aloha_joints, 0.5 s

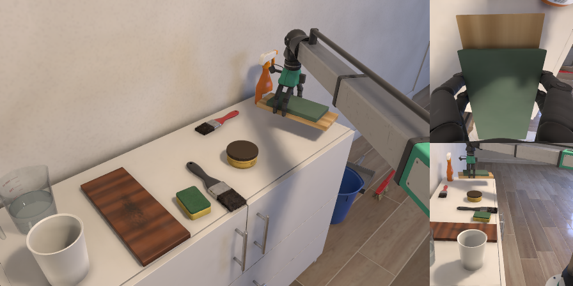R joints 79 266 266 0 -90 45, 249 -995 90, 1 0 -100, -55 -83 0, 103, tips 18 -59 148, 18 60 147, -18 60 147, -18 -59 147. Torso joints 806. Camera 471 187 708, 3 -83 -56, -100 -4 0
[1.375, 0.266, 0.266, 0.004, -1.566, 0.784, 0.82, 0.018, -0.059, 0.148, 0.018, 0.060, 0.147, -0.018, 0.060, 0.147, -0.018, -0.059, 0.147, 0.806]

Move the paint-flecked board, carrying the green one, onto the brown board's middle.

[1.316, 0.251, 0.251, -0.005, -1.574, 0.863, 0.70, 0.018, -0.021, 0.145, 0.018, -0.001, 0.137, -0.018, -0.002, 0.137, -0.018, 0.002, 0.136, 0.807]
